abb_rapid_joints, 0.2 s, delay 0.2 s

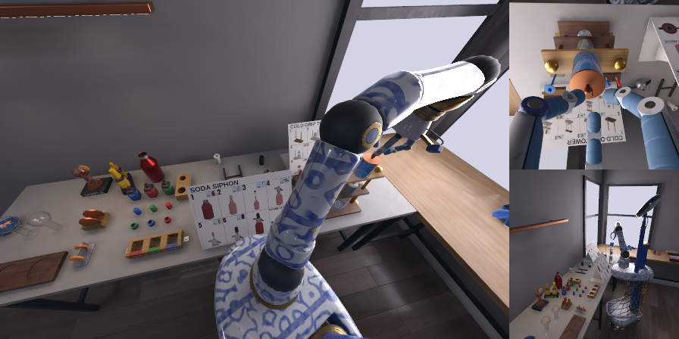R joints 58 28 -45 69 32 94 -139, 147 -483 406, 22 2 -98, 74 64 18, 26, tips 0 -21 147, 19 11 147, -18 11 146. Torso joints 587. Base. Camera 7 108 789, 56 -35 -75, -53 -85 0
MoveAbsJ [57.9,27.8,-45.3,68.7,31.6,93.8,-139.1], vmax, fine, tool0;
g_MoveTo 26.1;
Set_thumb [0.0,-20.8,146.6];
Set_index [18.6,10.6,146.8];
Set_middle [-18.2,10.5,146.3];
Set_torso [586.8];
Set_base [0.0,0.0,0.0];

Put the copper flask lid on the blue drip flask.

MoveAbsJ [51.0,15.6,-47.1,78.3,23.7,93.4,-136.5], vmax, fine, tool0;
g_MoveTo 26.5;
Set_thumb [0.0,-20.0,146.6];
Set_index [19.0,10.8,146.8];
Set_middle [-18.2,10.6,146.3];
Set_base [-0.1,0.0,0.0];
